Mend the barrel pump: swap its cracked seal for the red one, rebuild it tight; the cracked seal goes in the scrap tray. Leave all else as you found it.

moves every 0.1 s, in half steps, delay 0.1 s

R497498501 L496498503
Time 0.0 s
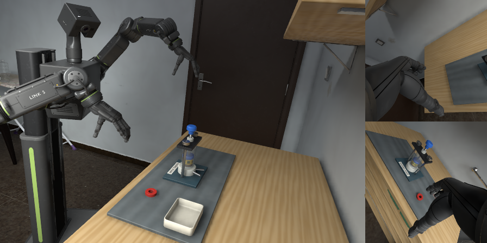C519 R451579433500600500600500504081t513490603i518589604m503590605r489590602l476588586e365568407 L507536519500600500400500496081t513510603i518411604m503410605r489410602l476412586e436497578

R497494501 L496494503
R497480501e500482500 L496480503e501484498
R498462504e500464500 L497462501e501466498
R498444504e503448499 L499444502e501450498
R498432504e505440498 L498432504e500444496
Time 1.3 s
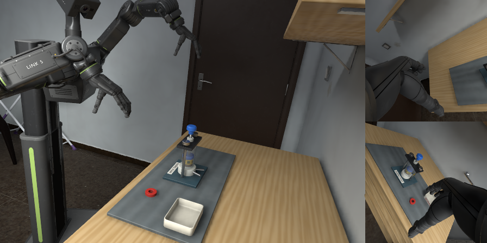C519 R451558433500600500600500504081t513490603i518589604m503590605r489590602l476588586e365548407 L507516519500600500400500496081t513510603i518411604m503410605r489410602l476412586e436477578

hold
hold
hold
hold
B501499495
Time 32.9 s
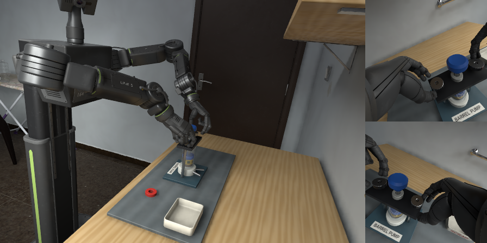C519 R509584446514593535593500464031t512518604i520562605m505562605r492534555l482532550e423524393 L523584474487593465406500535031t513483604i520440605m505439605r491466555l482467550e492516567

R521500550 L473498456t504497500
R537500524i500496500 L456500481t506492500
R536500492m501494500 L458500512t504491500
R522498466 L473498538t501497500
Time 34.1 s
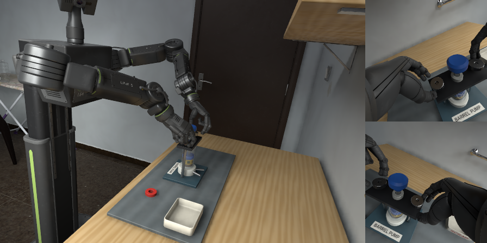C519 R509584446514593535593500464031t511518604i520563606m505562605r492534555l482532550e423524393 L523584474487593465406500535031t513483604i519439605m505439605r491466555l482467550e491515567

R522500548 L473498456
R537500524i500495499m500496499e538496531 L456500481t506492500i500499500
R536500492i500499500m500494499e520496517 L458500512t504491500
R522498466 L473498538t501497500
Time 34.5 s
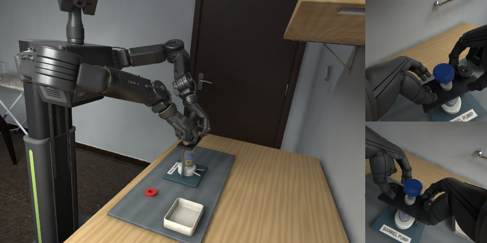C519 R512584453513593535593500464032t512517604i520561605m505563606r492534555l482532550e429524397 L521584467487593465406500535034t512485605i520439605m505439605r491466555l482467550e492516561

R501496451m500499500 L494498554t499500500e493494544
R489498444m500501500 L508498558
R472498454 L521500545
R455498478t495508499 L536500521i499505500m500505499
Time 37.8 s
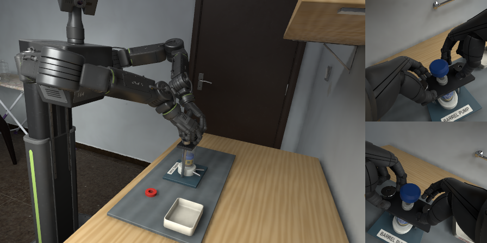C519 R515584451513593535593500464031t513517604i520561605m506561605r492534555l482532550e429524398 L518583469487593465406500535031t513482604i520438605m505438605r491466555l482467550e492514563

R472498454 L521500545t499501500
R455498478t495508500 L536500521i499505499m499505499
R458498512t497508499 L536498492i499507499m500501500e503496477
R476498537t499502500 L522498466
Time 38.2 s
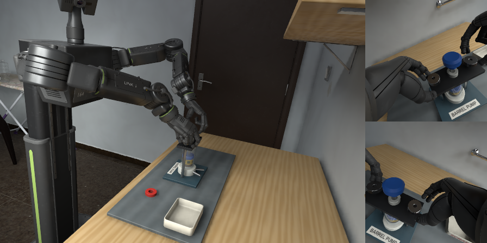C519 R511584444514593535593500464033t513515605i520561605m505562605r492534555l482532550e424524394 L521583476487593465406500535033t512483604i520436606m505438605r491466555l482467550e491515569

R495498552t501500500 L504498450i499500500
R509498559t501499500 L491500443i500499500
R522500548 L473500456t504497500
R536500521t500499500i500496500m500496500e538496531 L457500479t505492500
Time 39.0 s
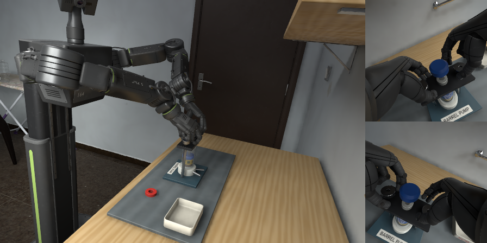C519 R515584451513593535593500464031t512517604i520561605m506561605r492534555l482532550e429524398 L518584469487593465406500535031t514482604i520439605m505438606r491466555l482467550e492514563

R481498458 L514500539t499501500
R478500491t498507500 L519500508m499504499
R482500522491500504500t500507500 L514500482511500497500i499506500m500501500
R489500533477500508500t500502500 L504500471523500492500i499505500
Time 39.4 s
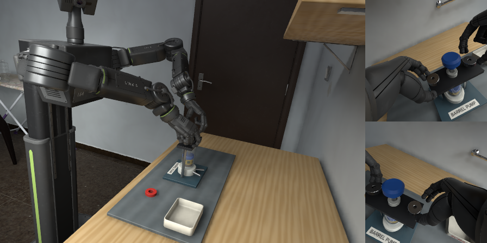C519 R513583445514593535593500464033t512516605i520561605m506562605r492534555l482532550e425524394 L520583476487593465406500535033t513483604i520436605m505438605r491466555l482467550e491514569

R496500529472500510500 L495500475526500489500i500501500e500472432
Rt500499500 L492500485520500492500
hold
Li500499500
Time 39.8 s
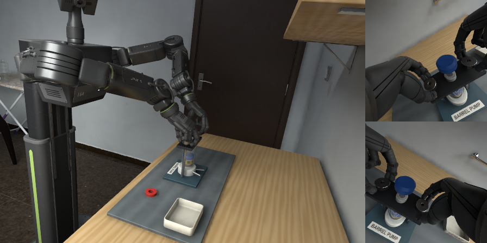C519 R512584449509597524593500464031t512518605i520561605m506562605r492534555l482532550e430521398 L520584472491597476406500535032t513483605i520439605m506438606r491466555l482467550e491511560

hold
hold
Rt500504500i500497500m500497500 Lt500497500i500503500m500504500
R499498502500496500500t500506500i500495500m500495500 L497498501500496500500t500495500i500505500m500506500
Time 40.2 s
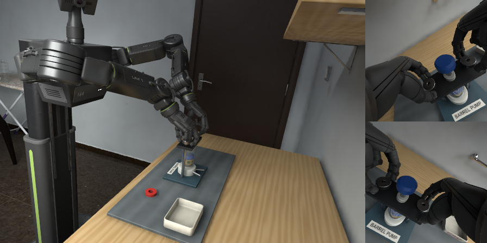C519 R511584449509597523593500464031t512518605i520561605m506562605r492534555l482532550e430521399 L520584472492597477406500535032t513483605i520439605m506439606r491466555l482467550e491510559

R499498502500482500500i500495500m500495500 L497498501500484500500t500495500i500505500m500506500
R499498502500466500500t500504500i500496500m500495500 L497498501500466500500t500495500i500505500
R500500500500440500500t501504499i500499500m500499500e489498492 L496498500501440498500t500497499i500501500m500502499
R500500500500418500500t501509498i499497499m500498499r500500498l501501498 L495500502501418498500t500492498i499502499m500504498r500500498l501500498e498496436
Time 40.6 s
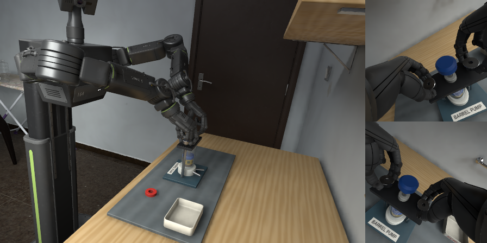C519 R512584449506597523597500475023t512521605i520557606m506557606r492534555l482532550e429521398 L520584472494597477403500525023t513479605i520444606m506444606r491466555l482467550e491510558

R501498498500404500500t501511497i499496499m500497498 L493500501501404498500t501489497i499504499m499505498
R503496499501404498500i499494498m499495498r500500497 L493498501499402497500t501488497i499505499m499506498r500500497e488490408
R504492502502428496500t501511497i499493498l500500498 L494492499499428497500t501487496i500505498l501500498e484484424
R501488503502456496500t501512496m500494498r500500498 L497488501501458498500i500506498m500506497r500500498e484480449
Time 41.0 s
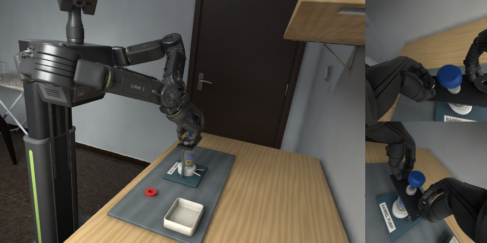C519 R512584449493597523597502524021t512524604i520557605m505557605r492534553l483533548e428523397 L520584472506597477403500476021t513478604i519444605m505444605r492466553l482467548e490509547

Rt501513496i499493498r500500498l500500498 L497488501500482500500t501486496i499507498m500508497r500500498l500500498e489484474
Rt501514496i499492498m500494498r500500498l500500498 Lr500500498l500500498
R498496504r500500498
Lr500500498l500500498
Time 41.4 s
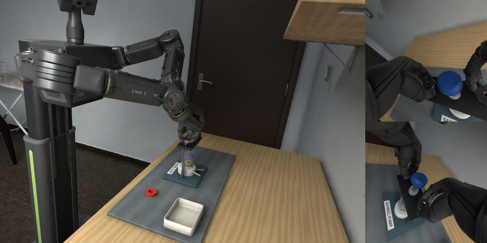C519 R512583449491597522593500536020t512524604i520557605m505556605r492534550l482533545e429526397 L520583472509597477407500464020t513477604i519444605m505445605r492466551l482467545e488506541

Rr500501498l500501498
hold
Lr500499498l500499499
hold
Ri499492498r499501499l500501499
R498498504
hold
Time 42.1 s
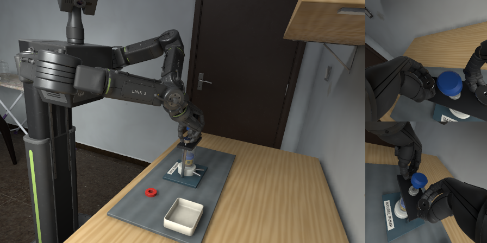C519 R512583449491597522593500536020t512524604i520556605m505556605r492535548l482535543e429526397 L520583472509597478407500464020t513477604i519444605m505445605r492465548l482466543e488506541

hold
R496480503500512500500 L498480504500512500500
R495464497500524500500 L500466509500524500500
R483462477500534500500 L503462533500534500500
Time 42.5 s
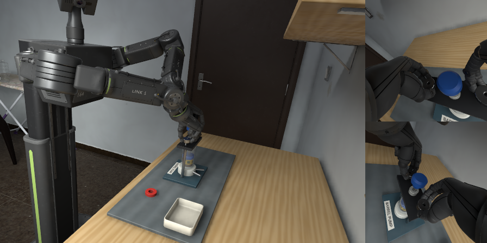C519 R512583449491597522593500536020t512524604i520556605m505556605r491535547l482535542e429526397 L520583472509597478407500464020t513477604i519444605m505445605r492465547l482466543e488506541

R469474452500538500500 L506474562500538500500
R458498433500542500500 L507498585500542500500
R454522424500544500500 L503524592500544500500e508530626
R459558440500546500500 L494558576500546500500e515566614
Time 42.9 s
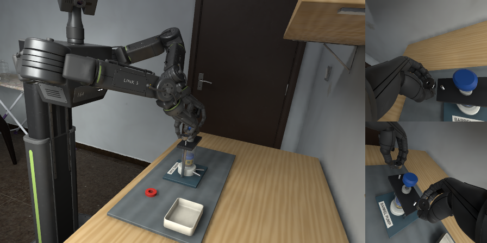C519 R508578443496597524599500516020t512524604i520556605m505556605r491535547l482535542e422520393 L521578479504597476401500484020t513477604i519444605m505445605r492465547l482466543e488503554

R468588463500546500500 L487588554500546500500e518590586
R478612486500546500500 L481612531500544500500
R484624501500546500500 L478624516500544500500e516604538
R486626506500544500500 L476628508500542500500
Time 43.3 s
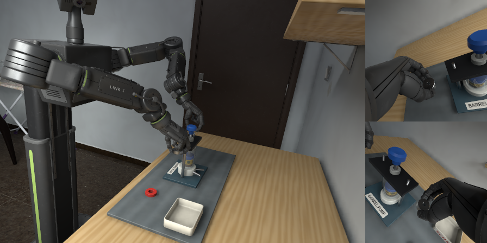C519 R503590435502597524600500491020t512524604i520556605m505556605r491535547l482535542e417523390 L520590489498597476400500509020t513477604i519444605m505445605r492465547l482466543e491515570

R486622509501540498500 L475624505500540500500
R489604508499530497500 L479606505500530500500
R491586504499520497500 L485588503500520500500
R495564502 L492566503
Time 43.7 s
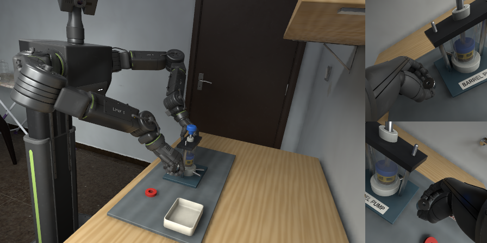C519 R502610436507597523595501469020t512524604i520556605m505556605r491535547l482535542e421536391 L516609490493597478405500531020t513477604i519444605m505445605r492465547l482466543e493529573

R497550501e512530511 L495550502
R497530501500502500500 L497530501498502499500
L497516501
hold
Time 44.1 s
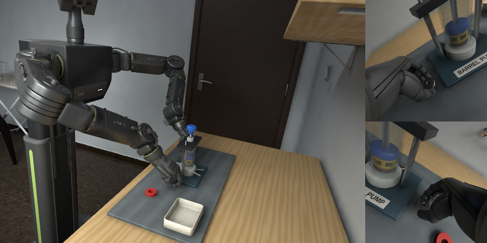C519 R501619436509597523594500465020t512524604i520556605m505556605r491535547l482535542e422542392 L515619490492597478406500535020t513477604i519444605m505445605r492465547l482466543e493536572

hold
Lt500486496m500507498r500499499l500499500
hold
hold
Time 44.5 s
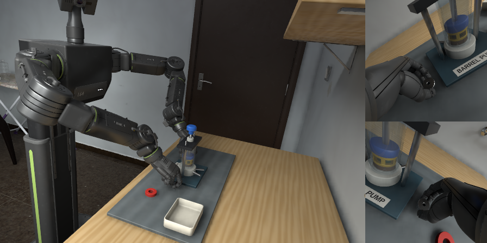C519 R501620436509597523593500464020t512524604i520556605m505556605r491535547l482535542e422543392 L515620490492597477406500535020t513477604i519444605m505445605r492465547l482466543e493537572

hold
Rt501507498i499496499m500497499 Lt500493499i500504500m500504499
Rt500499500i500499500m500499500 Lt501500500i500501500m500501500
Ri500501500m500501500 Lt500501500i500499500m500499500
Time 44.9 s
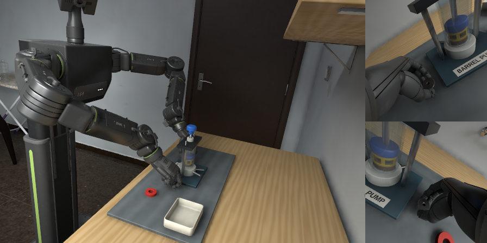C519 R501620436509597523593500464020t512523604i520556605m505556605r491535547l482535542e422543392 L515620490492597477406500535021t512477604i520444605m505444606r492465547l482465543e493537572

Rt500499500i500502500m500502500 Lt500501500i500498500m500498500
Rt500499500i500503500m500503500 Lt500501500i500497500m500497500
Rt500498500i500503500m500503500 Lt500502500i500497500m500497500
Rt500491500i500508500m500508500r500500501l500499503 Lt500508500i500491500m500491500r500500501l500502502
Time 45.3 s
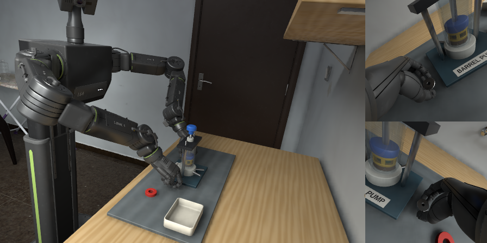C519 R501619436509597523593500464025t512521604i520559605m505558605r491535547l482535542e422543392 L515620490492597477406500535025t512480604i520442605m505442606r492465547l482465543e493537572

Rt501489500i500509500m500509500r500499505 Lt500510500i500490500m500489500r500501505l500501502
Rm500508500l501498505 Li500493500r500501504l501501505
Rr500499502l500499502 Ll500500503
Rr500500502l500500501 Li500499500m500499499r500502503l500500502
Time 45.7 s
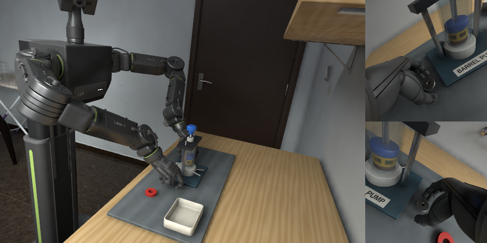C519 R501619436509597523593500464044t512511604i520568605m505568605r491534551l482534546e422543392 L515620490492597477406500535044t512489604i520432605m505432606r492466551l482466546e493537572

Rl500500501 Ll500500501
Rr500500503 L499496502r500501502l500500501
R499498502r500500502l501500501 Lr500499503l501501502
R499484502l501500501 L497482501
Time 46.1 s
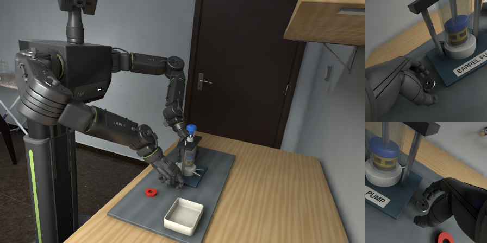C519 R501619436509597523593500464047t513510604i520569605m505569605r491534553l481533548e422543392 L515620490492597477406500535047t512490604i520431605m505431605r492467553l482466548e493537572

R497460501r500500501l500500501e502492501 L497458501r500499501e500466500
R483442507496498500500l500500501e493466492 L498428499501502498500e498448508
R459434517490496502500l500500501 L498402499502506496500e493446517
R431440532484494505500 L500384500505510494500e489438526
